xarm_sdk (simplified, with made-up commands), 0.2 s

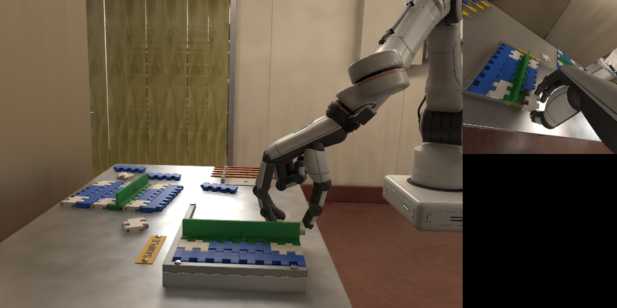R 526 454 54, 0 -1 -100, 97 -25 0, 38, tips 21 34 177, 34 99 179, 8 88 176, -14 61 79, -31 59 72. Base. Camera 605 1213 315, 4 -98 -19, -100 -5 2
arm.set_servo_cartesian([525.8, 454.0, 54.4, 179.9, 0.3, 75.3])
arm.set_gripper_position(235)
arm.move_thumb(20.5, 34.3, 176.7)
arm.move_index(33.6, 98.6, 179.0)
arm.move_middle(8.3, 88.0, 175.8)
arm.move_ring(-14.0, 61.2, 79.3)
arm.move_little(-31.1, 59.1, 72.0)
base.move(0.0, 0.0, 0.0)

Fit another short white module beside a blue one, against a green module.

arm.set_servo_cartesian([525.6, 454.6, 46.8, 179.8, 0.2, 75.3])
arm.set_gripper_position(142)
arm.move_thumb(22.9, 47.3, 174.4)
arm.move_index(31.8, 85.2, 176.1)
arm.move_ring(-14.2, 61.6, 78.9)
arm.move_little(-30.5, 59.1, 72.0)
base.move(-0.1, -0.1, 0.0)
